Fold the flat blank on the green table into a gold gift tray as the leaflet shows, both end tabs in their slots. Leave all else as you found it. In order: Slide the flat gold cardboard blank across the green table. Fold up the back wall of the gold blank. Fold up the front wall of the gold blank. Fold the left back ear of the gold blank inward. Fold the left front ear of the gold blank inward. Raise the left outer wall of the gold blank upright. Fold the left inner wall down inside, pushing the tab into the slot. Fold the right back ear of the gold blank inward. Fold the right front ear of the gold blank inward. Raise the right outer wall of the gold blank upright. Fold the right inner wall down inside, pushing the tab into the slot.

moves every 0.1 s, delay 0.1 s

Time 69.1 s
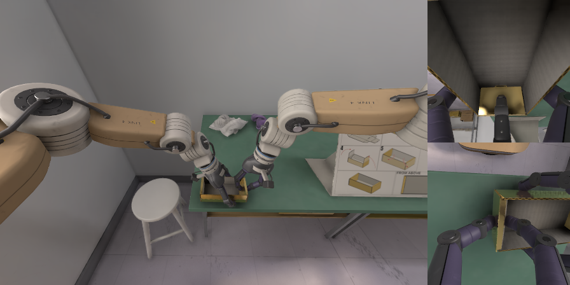C538 R527607324477597500403477498008t500489644i500514647e587523295 L516613323550587499502500600071t500546646i500459647e435529299

Ri500475487
Rt500513494
Rt500511496i500480490 Lt500495500i500507499
R500500499500501496500t500508497i500484492 Lt500498500i500503500
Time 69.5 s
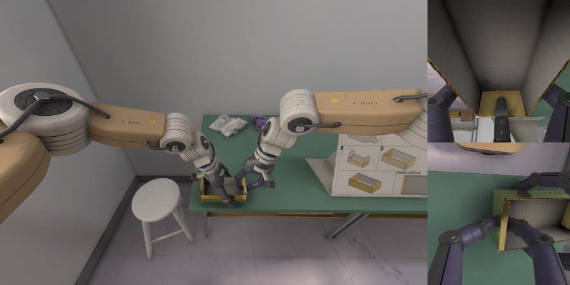C538 R527607324476597500403476498002t500491644i500510646e588523295 L516613323550587499503500600071t500546646i500459647e435529299

R500501499500502492500t500505498i500487494 L500498499t500501500i500499500
R499504498500502491500t500504499i500490496 L499497499t500503500i500497500
R499506498500501490500t500503499i500491496 L497497499t500505500i500495500
R499507498500500490500t500503499i500493497 L495497499t500508500i500490500
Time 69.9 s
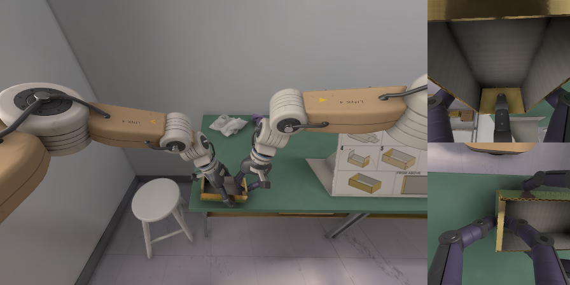C538 R528609324486599500401486500004t500490645i500510646e583522296 L516612323550587499503500600075t500549646i500457647e435529299

R499506499500500490500t500503499i500494498 L492498499500499500500t500504500
R499506499500500490500 L490498499t500501500i500495500
R499506499500500490500 L489498500500499500500
R500506499500500492500i500493497 L487498500500499500500t500499500
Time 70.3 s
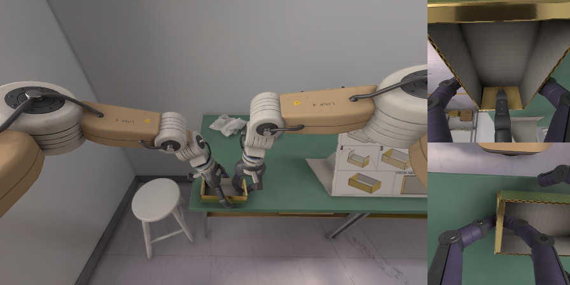C538 R527611324501600500400501500004t500490645i500510645e569522297 L513612323550587500501500600089t500553646i500448647e432528299

R500504499500500494500t500504498 L486499500500498500500
Rt500505498 L491499499
R501503498
Rt500504499
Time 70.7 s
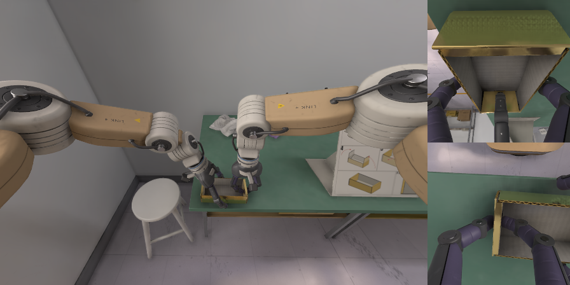C538 R528611324507600500400507500003t500489645i500509644e565522296 L509612323550587500500500600088t500553646i500448647e428528299

hold
hold
Rt500505498i500495499
hold
L501499499
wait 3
R501499499500496501500t500502499i500497499 L501498500t500495500i500504500
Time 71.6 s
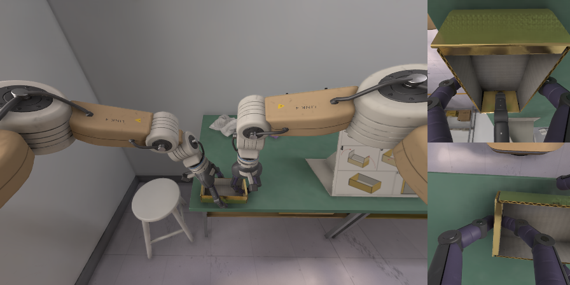C538 R527612324507600500400507500003t500489645i500509644e565522296 L509612323550587500500500600088t500553646i500448647e428528299

R500495499500490502500t500499500i500499500 L501498501
R501486498499480504500t500498500i500502500 Li500504500
R501476498499470506500e514481494 Lt500498500i500504500
R501473498500463507500e514478492 Li500504500
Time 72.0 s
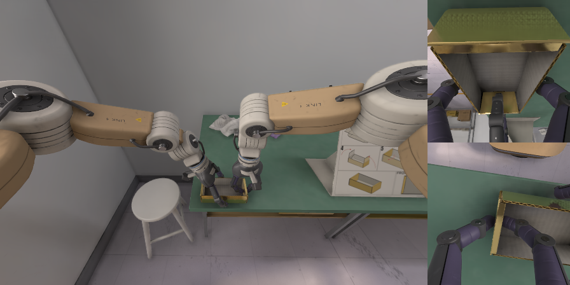C538 R527608324503600500402503480007t500487645i500511645e569517295 L509612324550587500500500600080t500548646i500452647e429528299

R501477498500461505500e510481492 Lt500503500i500505500
R500483499500460503500e503485493 L499499499t500499500i500505500
R499488499501459501500 Lt500493500i500511499
R498494499501458500500i500498499 Lt500487499i500516498
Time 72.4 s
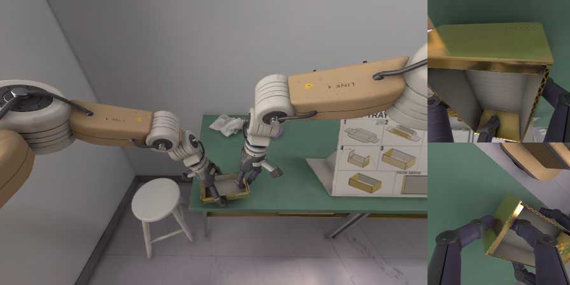C538 R527600324496600500427497432010t500486645i500513645e571510292 L509612324550587500500500600075t500548646i500457647e428527299

R498498498501458500500 Lt500489499i500515498
R499502498501459500500i500495498 Lt500501500i500495501
R500504496501461500500t500504499i500494497 Li500492501
R501506495500469500500t500507498 Li500493501
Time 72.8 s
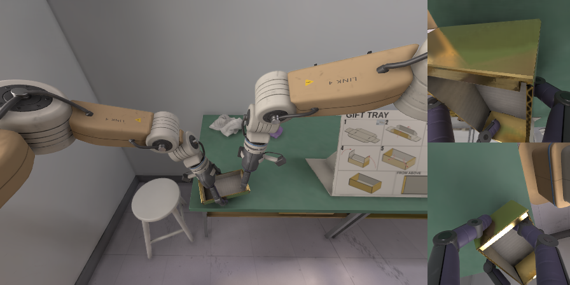C538 R526600325496600501474500403019t500480646i500515647e569508291 L510612322550587501500500600065t500539646i500458646e429527299

R502508494499478500500t500511497i500493496 Lt500502500
R504510493499486499500t500513496i500493495 Li500507502
R505510492t500516496i500493495 Li500511502
R505508492t500518495i500492494 Li500514502
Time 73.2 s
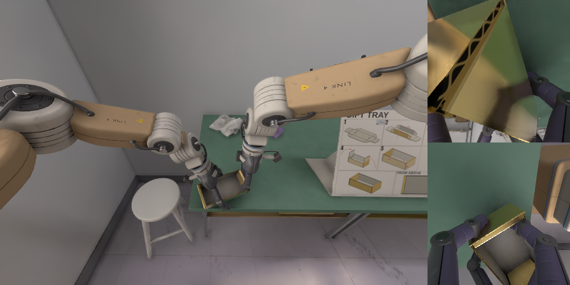C538 R525602325495600502493501400020t500477647i500514647e569509291 L511612322549587502498499600080t500543646i500446646e430527299

Rt500508497i500496497 Li500516501
Rt500510496i500492496 Li500517501
Rt500512496i500489495 Li500518501
Rt500515495i500488494 Li500517501
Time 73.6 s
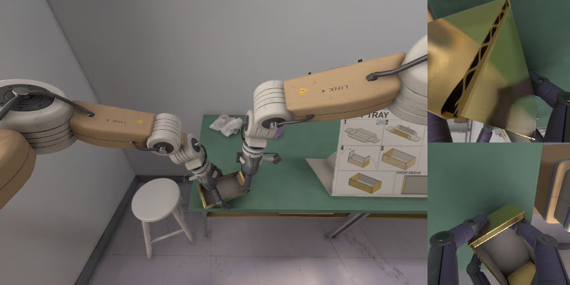C538 R525603325495600501492501400021t500476647i500513647e569510292 L511612322549587503497498600076t500543646i500451646e429527299

Ri500488493 L500499499500500500500i500516500
Li500516500
hold
hold
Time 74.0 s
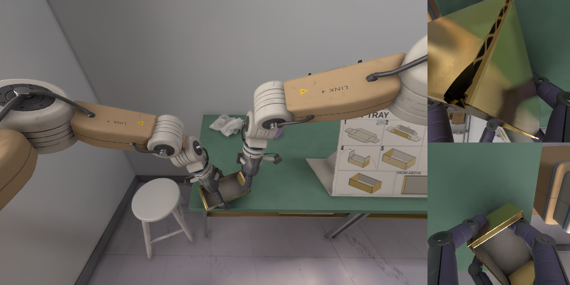C538 R526604325495600501494501400020t500475647i500512646e569510292 L512613321548587505495497600069t500543646i500458646e430527299

hold
R502502493499509499500i500489494 Lt500506500i500506501
R502502493498525499500t500513497i500493496 Lt500521500i500491503
R502500495498533499500t500508499i500502499 Li500485503
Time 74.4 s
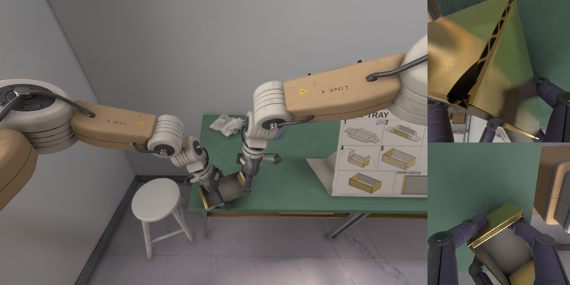C538 R526604324496600501481500402019t500476646i500511646e570511292 L511613321549587505496497600072t500547646i500458647e430527299

R500498496498532500500t500503500i500508501 Li500483501
R500493497499524500500i500508501 Lt500503500i500486499
R500488498500514500500i500507501
R500482499500501500500i500503500 Lt500499500i500497498
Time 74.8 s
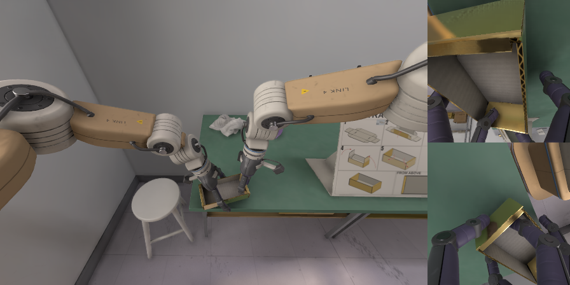C538 R527603323496600500444498417022t500480646i500519647e571512293 L511612322549587503497498600108t500564646i500439648e429527299

R500480499500491500500
R500483499501484500500
R500487499501483500500
R500492499500488500500
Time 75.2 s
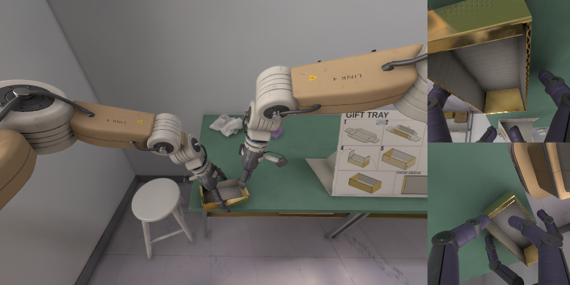C538 R527596324496600500453498412024t500480646i500520647e571508291 L511612322549587503497498600108t500563646i500438647e429527299

hold
hold
hold
hold
R500499499501498500500t500503500i500496500 L494496499498495499500t500493500i500506500
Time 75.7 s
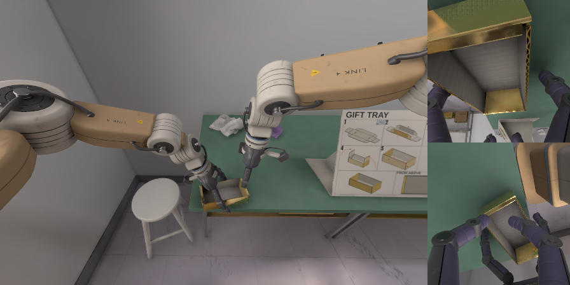C538 R527595324496600500463498407024t500480646i500520647e571507290 L511612322549587503497498600108t500563646i500438647e429527299

R500499499501495500500t500504499i500495499 L488495500497489499500t500487500i500512500
R500499499500494500500t500503500i500496500 L489495498498488499500i500512500
R500500499500494500500t500504499i500496499e495498499 L494497497499490499500t500493500i500512500
R500500500500494500500t500501500i500501500 L498498498499494500500t500497500i500511500
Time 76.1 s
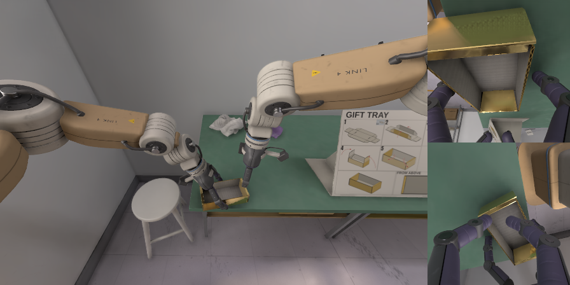C538 R527595324496600500468499405017t500483646i500517646e571507290 L508611322550587506486501599088t500552646i500448647e425527298

R500500500500494500500t500499500i500500501 Lt500497500i500505500
R500501500501494500500 L500499501500500500500t500494500i500505500
R500502500501494500500t500499500 L500499502t500503500
R500502500500495500500 L500499502t500499500i500509499
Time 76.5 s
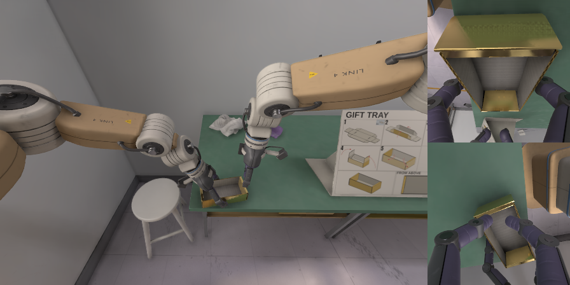C538 R527596324496600500477499403016t500483646i500516647e570506290 L507611322550586508481502598073t500546646i500456647e424527298

R500502500500495500500 L500499503t500495500i500514499
R500503500500494500500 L500499504500503500500t500490500i500517498
R500503500501494500500 L501499505500506500500i500515498
R500503500501494500500 L501499505500509500500t500487499i500516498
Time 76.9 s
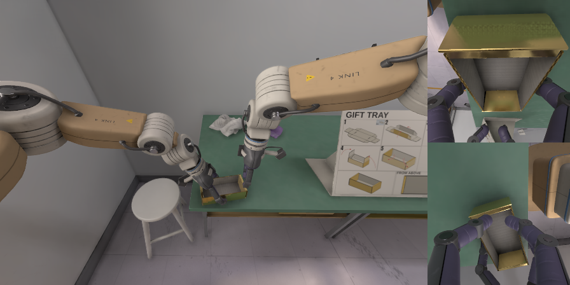C538 R527597325496600500485499401016t500483646i500516647e569507290 L507611324550586507483502599070t500548646i500461646e425528299

R501503500500494500500 L501498505501510500500
R501502500500494500500 L501498504501509500500t500488499
R500502500500494500500 L500498504500508499500t500490500
R500501499501494500500 L500499503500507499500
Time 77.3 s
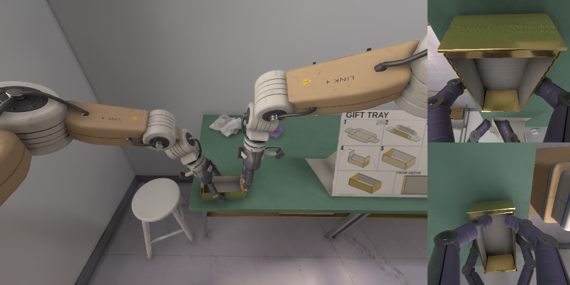C538 R527599325497600500494500400016t500483646i500516647e568507290 L507611326550586501496501600069t500546646i500461647e427528299

R500500499501495500500 L500499502500505500500i500515498
R500499499500497500500 L500499500500503500500
Lt500491499i500514498
hold
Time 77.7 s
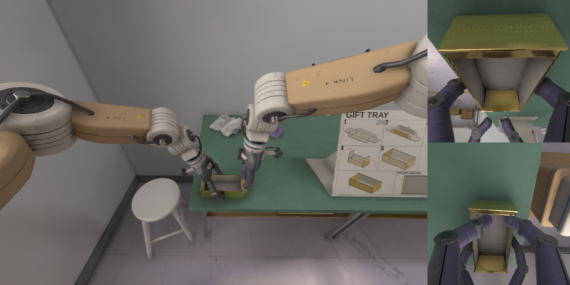C538 R527599326497600500500500400016t500483646i500516647e568507290 L507611327551586497503502600069t500547646i500461647e428529299

hold
R499500501500501500500
R499502504500502500500
R499505505500502500500 Lt500491500i500513498
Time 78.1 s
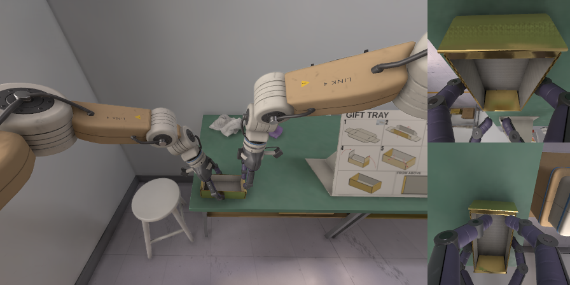C538 R526600326497600500499500400016t500483646i500516647e568507290 L507611327551586497503502600069t500547646i500461647e428529299

R499507503
R499508501 Lt500492500i500512498
R500508500
R501507499
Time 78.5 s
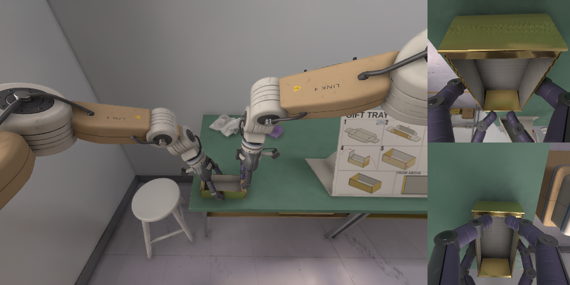C538 R526602328496600499498499400016t500484646i500516647e566510292 L507611327551586497503502600070t500547646i500461646e428529299

hold
Ri500499500
Rt500503499i500494498
R501505499t500504499i500492498 Lt500494500i500509499
R501497499t500497501i500500499 Lt500498500i500503500
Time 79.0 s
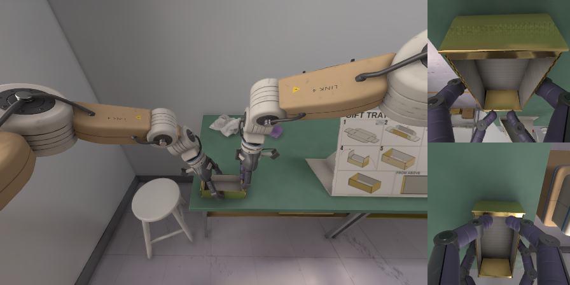C538 R526603328496600500498500400013t500485645i500515645e566510292 L507611327551586497503502600070t500547646i500462646e428529299

R501487497500500500500t500481502i500518502 Lt500501500i500499500
R503478497t500472501i500530502 Lt500504500i500497500
R506473498t500477500i500526501 L500497499t500506500i500496500
R508475498 L498491499t500516500i500479500
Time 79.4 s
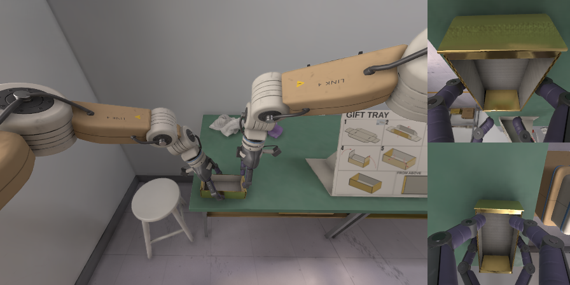C538 R526598328497600500498500400042t500469646i500527647e567507290 L507611327551586497503502600074t500549646i500459646e428529299

R509479497 L496484499t500512500
R510482496 L492475499t500506500i500486500
R511484496 L489470499t500499500
R512486496 L487468497
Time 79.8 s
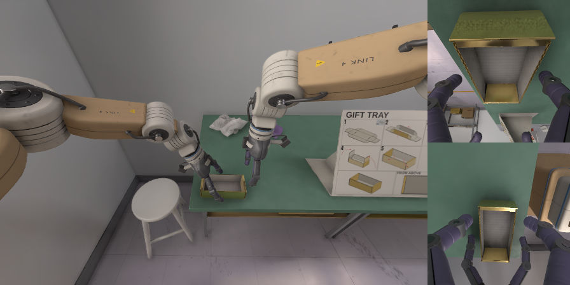C538 R530589327496600500498500400069t500457646i500542646e571501287 L505604327551586497503502600106t500562646i500440647e424523297

R512487495 L483468496
R513491494 L480467494e483477489
R513493494 L478468493e482478488
L485479494e488487492
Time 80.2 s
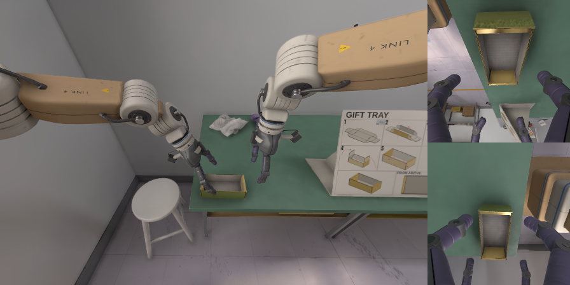C538 R535585326496600500498500400069t500457646i500542646e575499285 L499592326551586498502501600105t500561646i500439647e418516294

R503498498 Le497497498
hold
hold
hold
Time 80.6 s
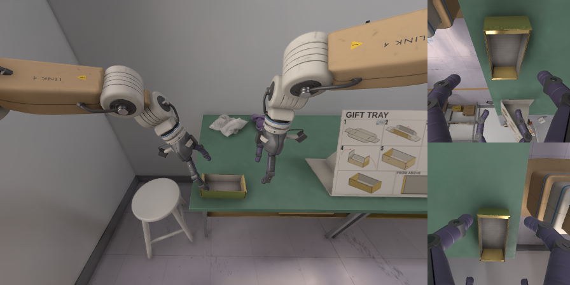C538 R537584325496600500498500400069t500457646i500542646e577498284 L495587325551586497503502600105t500561646i500439647e415513292

hold
hold
hold
hold
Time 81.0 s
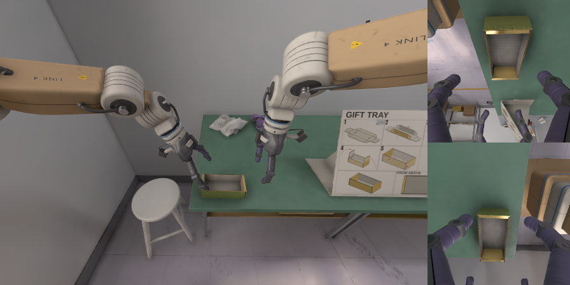C538 R537584325497600500498500400069t500457646i500542646e577498284 L495587325551586497503502600105t500561646i500439647e415513292

hold
hold
hold
hold
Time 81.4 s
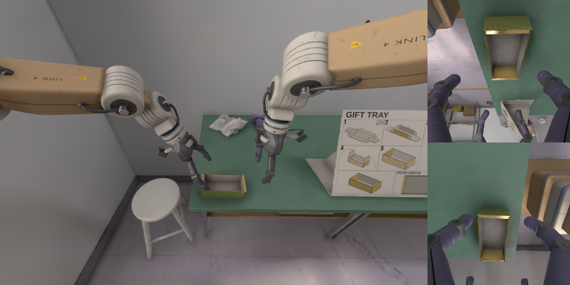C538 R537584325497600500498500400069t500457646i500542646e577498284 L495587325551586497503502600105t500561646i500439647e415513292

done
